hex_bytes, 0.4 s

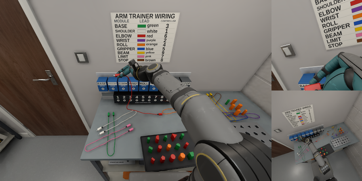R -90 282 477, -90 44 7, 7 0 100, 0, tips 1 30 103, 14 46 105, 5 38 53. Base. Camera 667, 0 63 77, 100 0 0

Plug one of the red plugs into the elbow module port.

800800800800800800FE5800800800800800800800800800800800800
